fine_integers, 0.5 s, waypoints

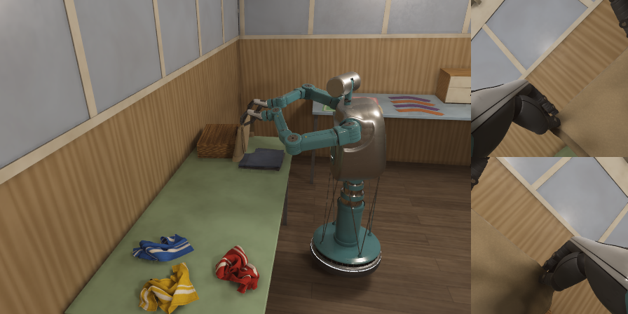R 699 -175 306, 68 0 -73, 73 0 68, 1, tips 16 34 125, 21 51 126, 4 50 127. L 699 44 306, 68 0 -73, -73 0 -68, 0, tips 15 -34 125, 22 -49 125, 2 -49 124. Base. Camera 292 2035 1040, 20 -88 -43, -98 -21 -3
69872,-17496,30649,17827,17787,7026,138,1560,3409,12459,2117,5060,12569,414,5034,12656,69934,4436,30594,-17802,17841,-7058,26,1543,-3370,12456,2175,-4909,12530,200,-4882,12426,0,0,0

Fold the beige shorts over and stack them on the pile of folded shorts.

66312,-17503,25402,17227,17143,7816,0,2002,7385,10450,1805,2348,11064,524,3493,11728,66378,4418,25410,-17228,17198,-7762,0,2015,-7358,10450,1702,-2204,10991,504,-3913,11864,-11,0,-3
